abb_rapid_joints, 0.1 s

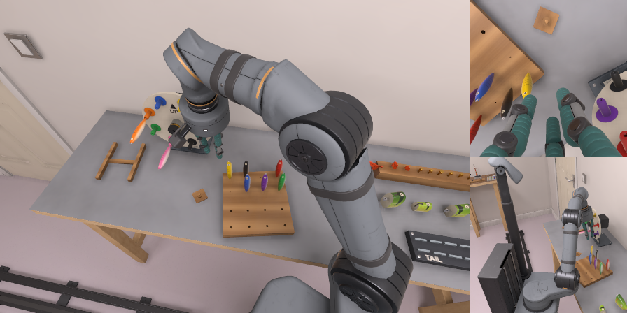R joints -21 -62 29 66 -39 96 19, 310 478 178, 18 7 -98, -58 81 -5, 29. Torso joints 722. Base. Camera 3 209 668, 51 33 -79, 55 -84 0
MoveAbsJ [-20.9,-62.0,28.8,66.2,-38.8,95.6,19.3], vmax, fine, tool0;
g_MoveTo 29.0;
Set_torso [721.7];
Set_base [0.0,0.0,0.0];

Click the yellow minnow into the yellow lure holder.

MoveAbsJ [-19.2,-55.9,31.3,64.7,-32.3,99.7,9.8], vmax, fine, tool0;
Set_base [0.0,0.1,0.0];
